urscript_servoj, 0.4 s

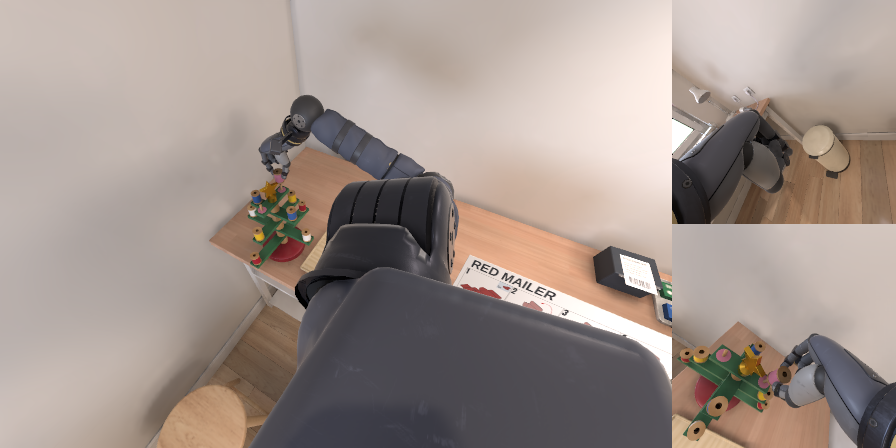R joints -21 52 39 107 59 -73 -1, 410 -551 296, 0 0 -100, 99 -13 0, 10, tips 15 30 124, 15 66 125, 7 45 63, -10 43 55, -22 42 50. L joints 9 79 -75 121 -28 -64 125, 337 410 118, 23 12 -97, -88 -41 -26, 0, tips 21 -44 80, 18 -48 125, 6 -43 74, -10 -40 66, -22 -39 60. Torso joints 881. Base. Head -71 52. Camera 74 -71 785, 20 -58 -79, -95 -32 0
servoj([-0.3726, 0.9089, 0.6761, 1.8715, 1.0257, -1.2675, -0.0164]) # right
rq_move(228) # right
set_thumb([0.015, 0.030, 0.124]) # right
set_index([0.015, 0.066, 0.125]) # right
set_middle([0.007, 0.045, 0.063]) # right
set_ring([-0.010, 0.043, 0.055]) # right
set_little([-0.022, 0.042, 0.050]) # right
servoj([0.1537, 1.3849, -1.3060, 2.1064, -0.4803, -1.1240, 2.1769]) # left
rq_move(255) # left
set_thumb([0.021, -0.044, 0.080]) # left
set_index([0.018, -0.048, 0.125]) # left
set_middle([0.006, -0.043, 0.074]) # left
set_ring([-0.010, -0.040, 0.066]) # left
set_little([-0.022, -0.039, 0.060]) # left
set_torso([0.881])
set_base([0.000, 0.000, 0.0000])
set_head([-1.2401, 0.9092])

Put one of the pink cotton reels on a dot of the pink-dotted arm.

servoj([-0.3787, 0.8992, 0.6763, 1.8772, 1.0204, -1.2622, -0.0181]) # right
rq_move(255) # right
set_thumb([0.016, 0.040, 0.121]) # right
set_index([0.017, 0.056, 0.122]) # right
set_middle([0.007, 0.045, 0.062]) # right
set_ring([-0.010, 0.043, 0.056]) # right
set_thumb([0.022, -0.045, 0.081]) # left
set_index([0.017, -0.048, 0.125]) # left
set_middle([0.006, -0.043, 0.075]) # left
set_base([0.000, 0.000, 0.0003])
